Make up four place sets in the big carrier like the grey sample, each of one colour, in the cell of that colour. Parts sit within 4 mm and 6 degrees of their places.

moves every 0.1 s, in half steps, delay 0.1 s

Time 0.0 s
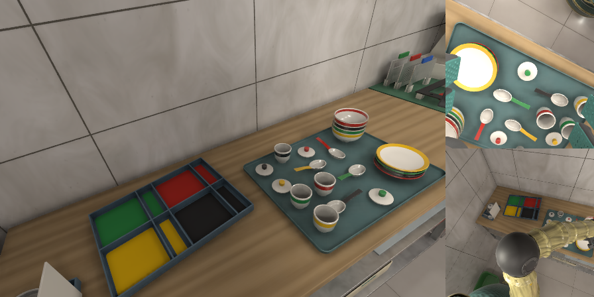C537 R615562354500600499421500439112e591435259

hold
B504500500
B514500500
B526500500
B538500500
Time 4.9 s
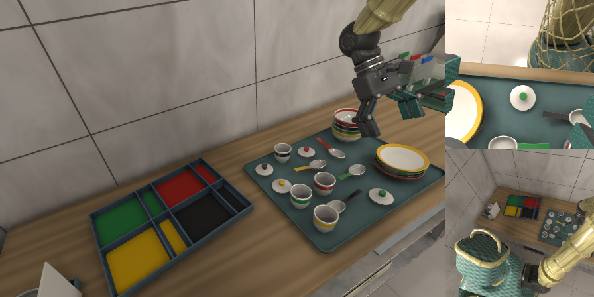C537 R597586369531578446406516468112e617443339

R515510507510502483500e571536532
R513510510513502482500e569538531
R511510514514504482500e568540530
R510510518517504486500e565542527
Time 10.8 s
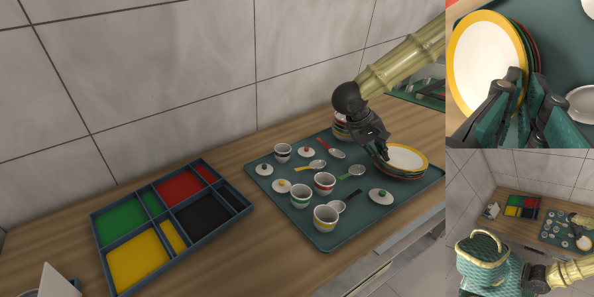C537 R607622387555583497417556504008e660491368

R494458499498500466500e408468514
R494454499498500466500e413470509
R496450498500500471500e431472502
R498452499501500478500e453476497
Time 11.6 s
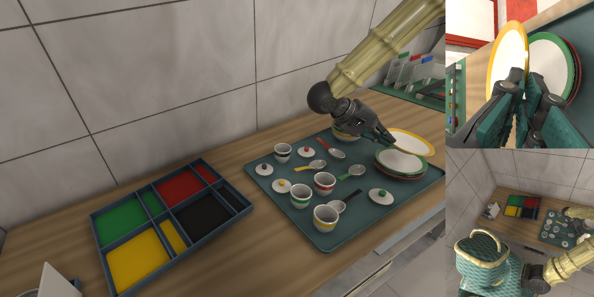C537 R606606387580559496441581503005e636481370

hold
R475488491500504500500
R450480484500508500500e464492501
R425478477501514498500e447496507
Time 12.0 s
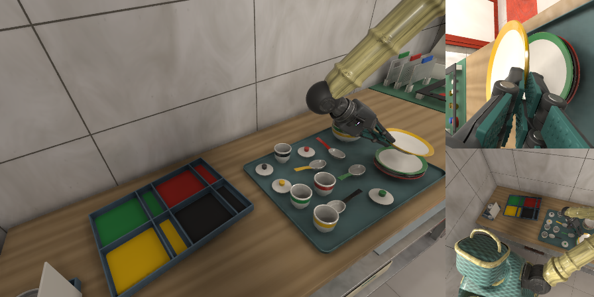C537 R604605387580559495441581504005e634480370

R408480472499520497500e432500509
R399486470498522499500e423504509
R396492468500524500500e423508509
R396494469500526500500e424510508
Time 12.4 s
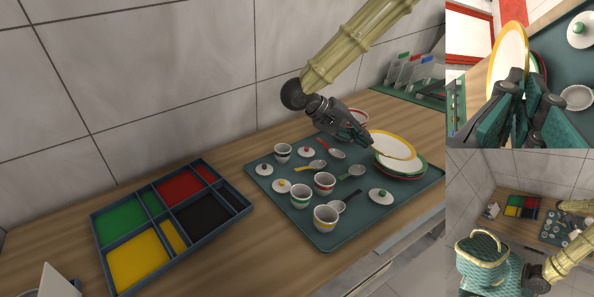C537 R585601381580558484443581511005e620480372

R396496469500528500500e427512507
R396498469500530500500e431516506
R397500467499530502500e434518505
R397502467499532502500e437518503
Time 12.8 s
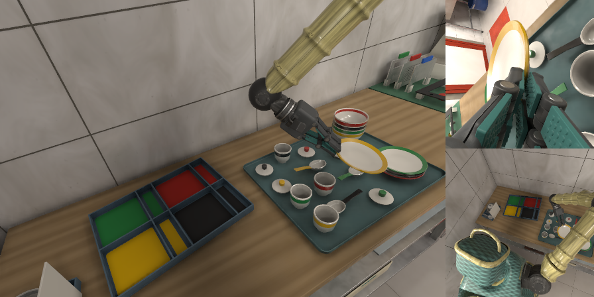C537 R562600375575558468447581523005e603483374

R396502469500534500500e440520502
R394502468500534500500e442524502
R394504468500536500500e447522500
R396506469500538500500e450524499
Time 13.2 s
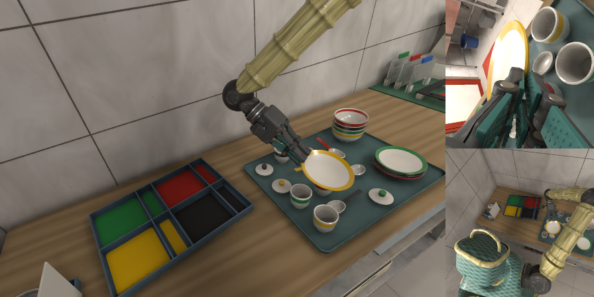C537 R539601368565559451454581536005e589487374

R396506469499538502500e452526500
R396506469499538502500e456524500
R395506470500538500500e459524499
R395508470500538500500e459526499
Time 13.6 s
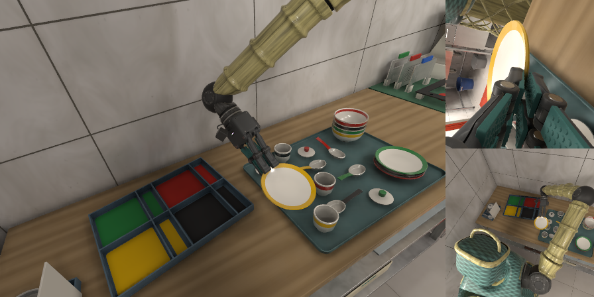C537 R516602361548559435465581547005e578492374

R396510469499536502500e461526498
R396510469499536502500e462524496
R395510470500536500500e461524494
R395512470500534500500e461524494
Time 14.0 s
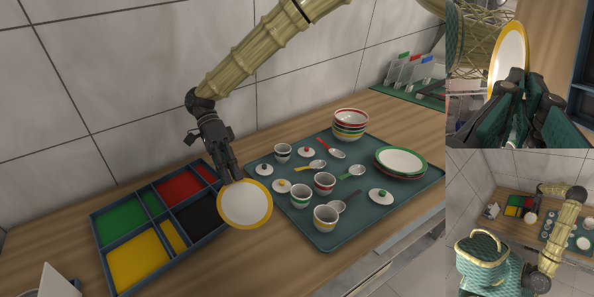C537 R492604355529558424479581555005e568498373

R395512470499532502500e460522491
R397514471499530502500e458524490
R397516471500528500500e455530488
R397518471500528500500e456530487
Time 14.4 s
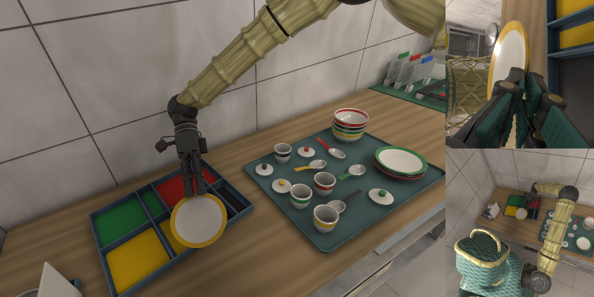C537 R469607348511558420493581558005e558503371

R397518471501528503500e455526484
R400522473501526503500e453530483
R407524473500522500500e455534482
R423524476500518500500
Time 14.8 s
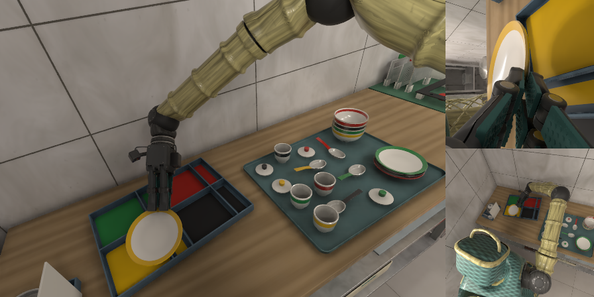C537 R447611342495559419504581559005e547510367

R443520485499514502500
R472512494
hold
hold
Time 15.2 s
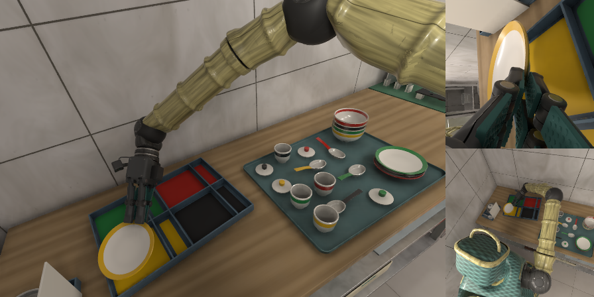C537 R434616339487558420509581558005e540516364

R500500500
hold
hold
R501514503
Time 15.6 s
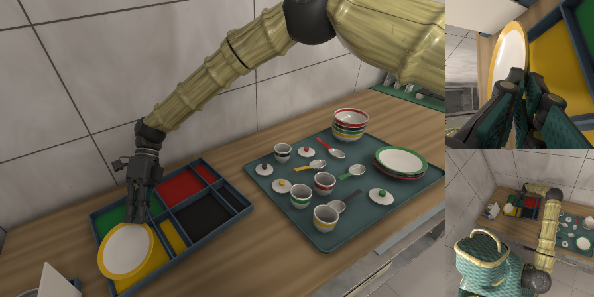C537 R434616339487559420509581558005e540516364

R499530506502500501500
R499538506506500501500
R500538504512500499500
R501532503514500498500
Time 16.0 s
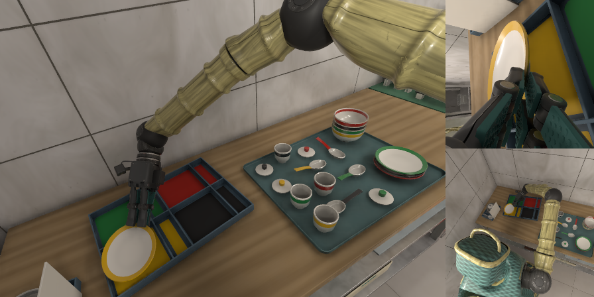C537 R434622340487560421509580560005e538518364

R501528503516500498500
R501524503516500498500
R500518500514500498500
R500512496511500496500
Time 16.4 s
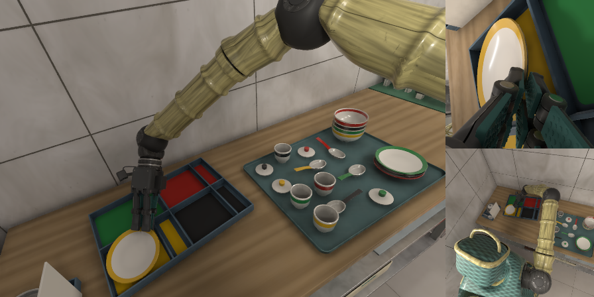C537 R434627341488568428510573567005e536517362

R500508496508500497510
R500506496505500498507
hold
hold
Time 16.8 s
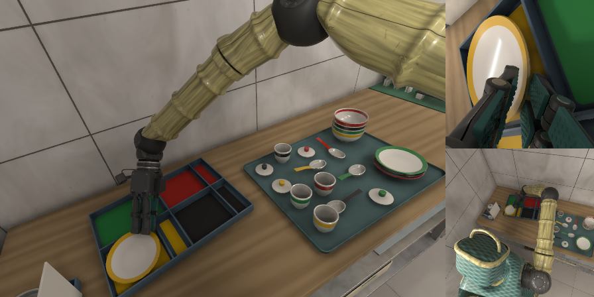C537 R434629341489572431511570571014e534515360

hold
hold
R499496506
R500490511500498500500e508502506
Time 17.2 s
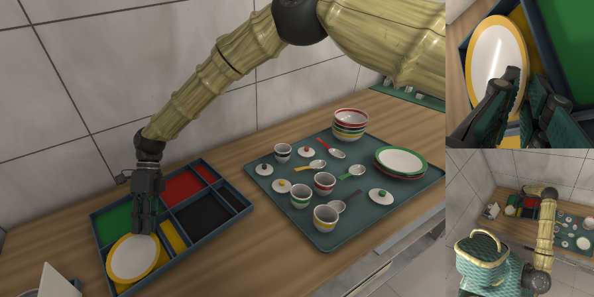C537 R434629341489572431512569571013e534514360

R501480518
R507474523
R527472523502498501500
R552474521502496501500
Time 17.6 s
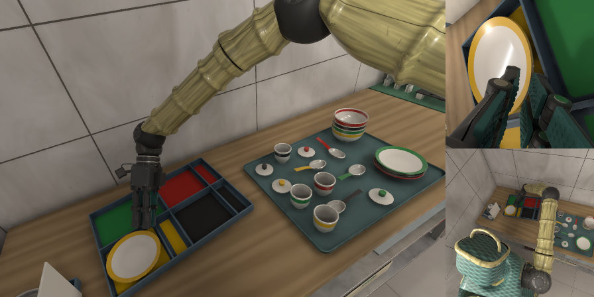C537 R435625344490572431511569571013e536513361

R576472525502492501500
R593474533503488499500e561458525
R601478534503486499500
R603482535503484499500
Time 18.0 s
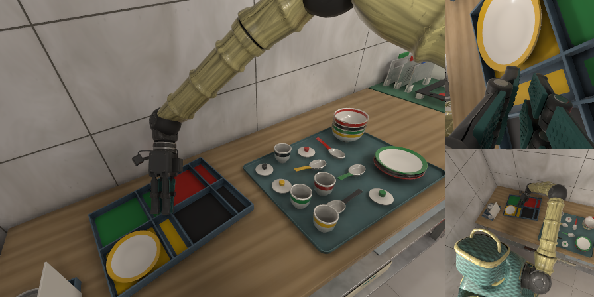C537 R450620350493573432506568573013e547504365

R603484535503484499500e561462516
R604488536503482497515e562468517
R606490537505482498500e561470514
R604490536505482498500e560470512
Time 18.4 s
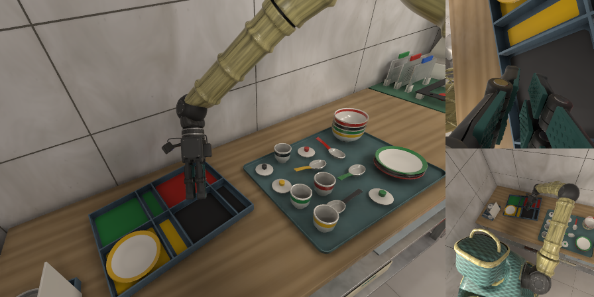C537 R473616357500575434498566575018e561496369

R605490534505480498500e559472509
R605492534504478500500
R604494536504478500500
R605494539505478498500e557476506
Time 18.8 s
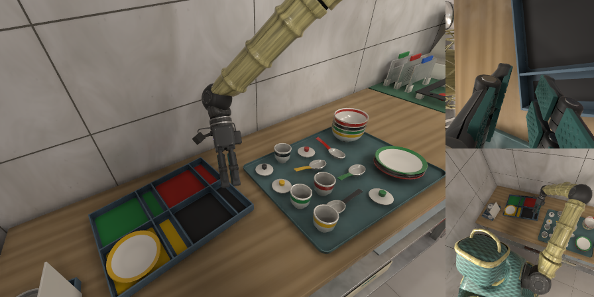C537 R497614365509578438487563577028e576489372

R604494536505478498500e559478505
R604496536504478500500e558478502
R604496536504478500500e559480500
R604496536506478501500e560480498
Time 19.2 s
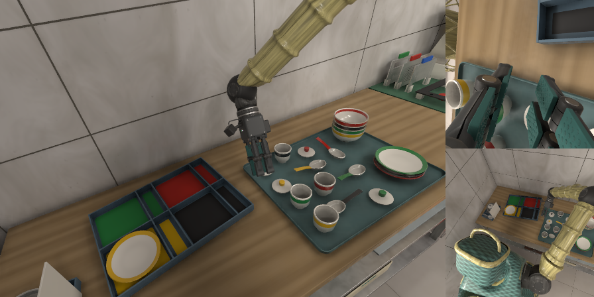C537 R520613373518580443474560576028e590484373

R606500537506476501500e560482498
R604498536504478500500e560484498
R604500538504480500500e563486497
R606502537504478500500e564488494
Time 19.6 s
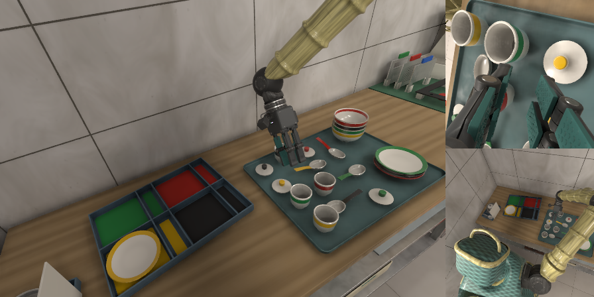C537 R543613381525582449461557573028e604480372

R606502537504480500500e565490492
R604502536504482500500e567492493
R604504538504482500500e567494493
R604506536504482502500e565496492
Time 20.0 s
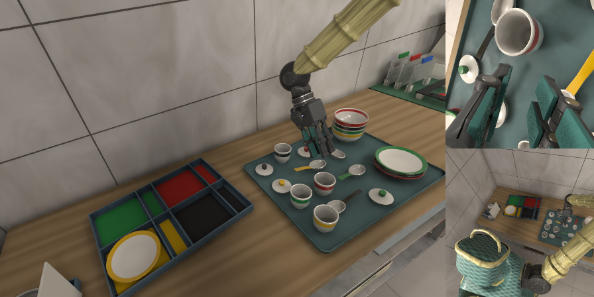C537 R566613389531584456450554568028e620478371

R604508536504484502500e566498490
R604510538504484500500e564502489
R603514535504484500500e561506490
R597518533503486499500e556508492
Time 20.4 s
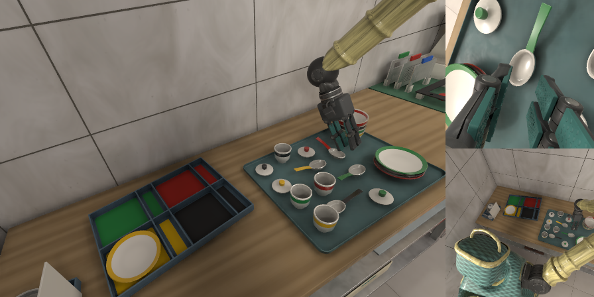C537 R592616398534586463440551562028e639478368

R577518528503490499500e541510496
R555518520503494499500
R528510510
R508502501501498498500
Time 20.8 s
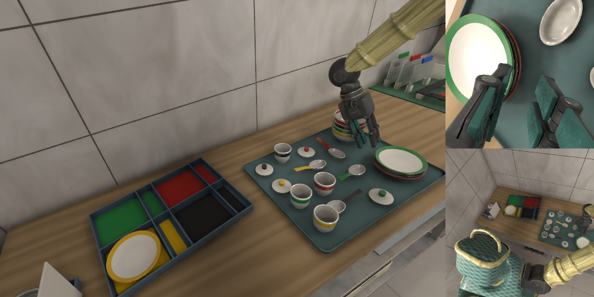C537 R607620403536587466436549559028e646480368

hold
hold
R506508492500500500500
R511516485
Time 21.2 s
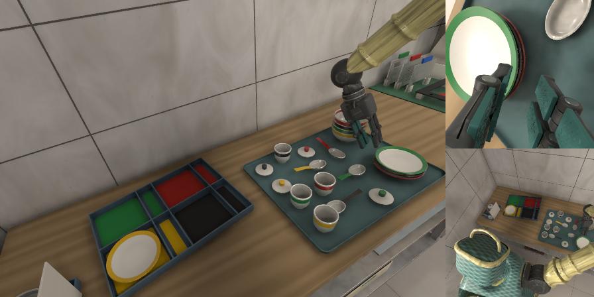C537 R608620403537587466436550559028e646480368

R511520485
R508520486e507512503
R507518490
R506514492
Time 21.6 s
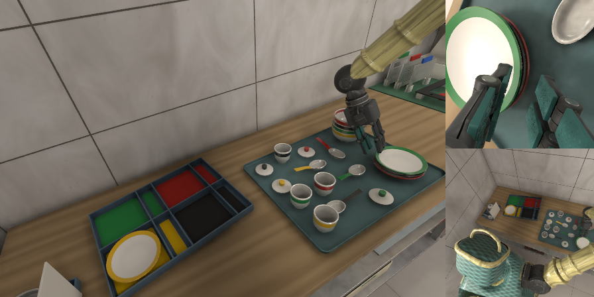C537 R610624400537587466436550559028e647482368

R504510495
R502506496
R501502498
R501500498
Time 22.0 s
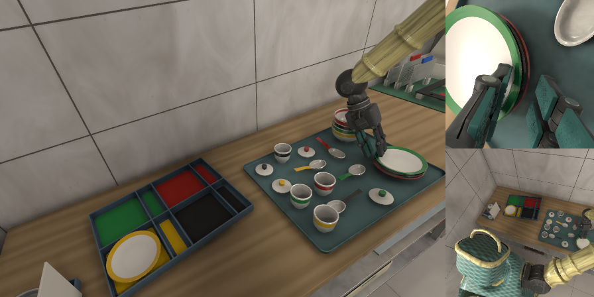C537 R611627399537587466436550559028e647483369

R501500498500500500472
hold
hold
hold
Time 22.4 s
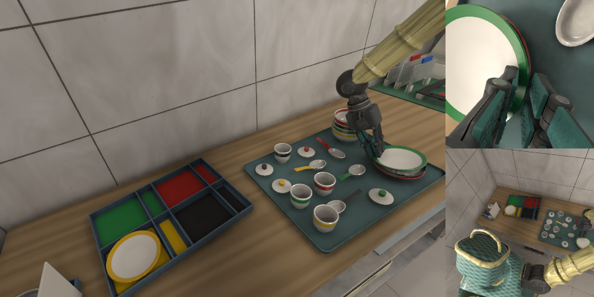C537 R612627399537587466436550558011e647483368

R497502501500500500500
R500492500495500496500
R501480498492500490500
R498470499486500483500e462500511
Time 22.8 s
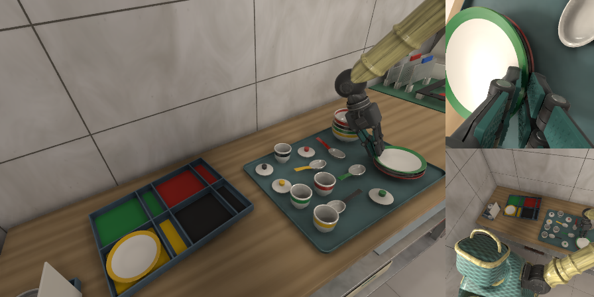C537 R612626399539585464437553557009e646483369

R496462500479500478500e446504517
R495458502477500474500e435504517
R496454500477500474500e434504514
R496450498479500478500e448498508
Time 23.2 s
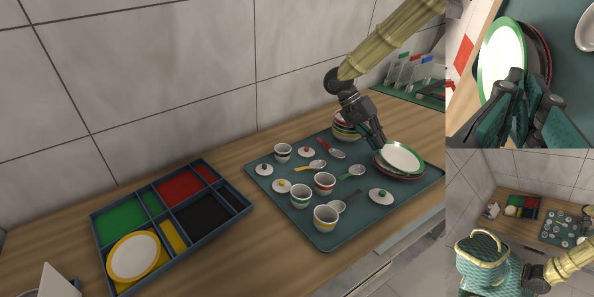C537 R612617399553569451449572547006e632483372

R496450498485500485500e464492501
R496468498493500492500e480494500
Re493500501
R500500500499500497500
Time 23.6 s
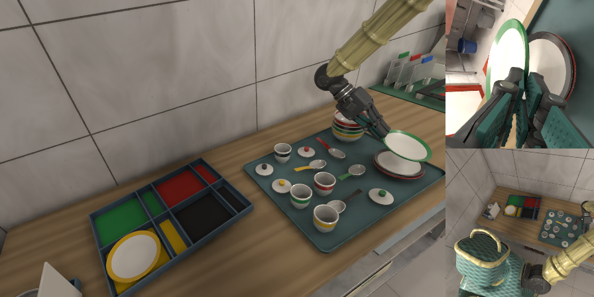C537 R611609399559560445456580540005e628481372

R500500500
R495496498
R477488492500494500500
R458480486500486500500e470484493
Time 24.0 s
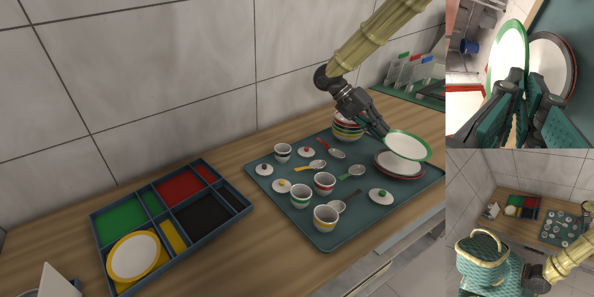C537 R611609399559559445456581540005e627482373

R438478481500476500500e451480491
R426480480498468499500e436478491
R420484477499464497500e428480490
R422488478500464500500e429482488
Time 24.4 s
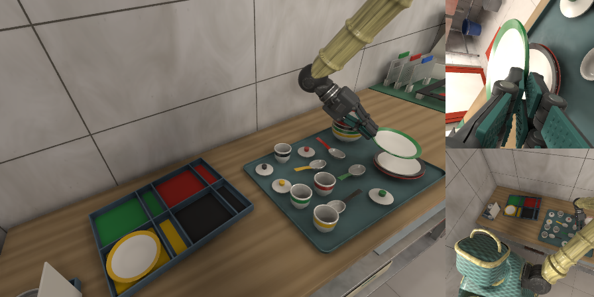C537 R598605396568559456450581531005e616477371

R425492477500464500500e432484485
R427494478500464500500e432486485
R428496481500464500500e433488483
R429494481498464499500e436488482
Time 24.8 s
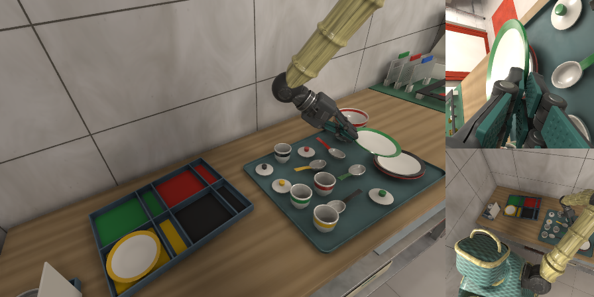C537 R582603391578559478443581516005e601474368

R434494481498462499500e439488479
R436496482500462500500e444488479
R436498482500464500500e446490478
R438498483500464500500e446490478
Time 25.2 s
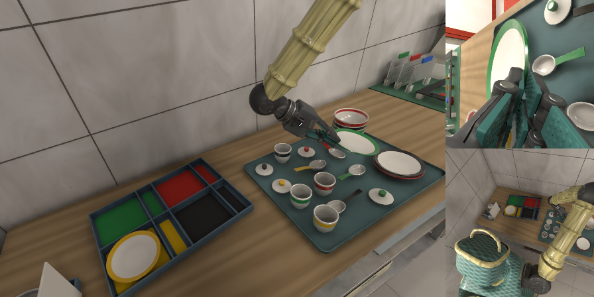C537 R566602388581559501441581499005e587471364

R441498485500464500500e451490478
R441498485500464500500e453490477
R444500484500464500500e456492476
R443500485500462500500e459492475
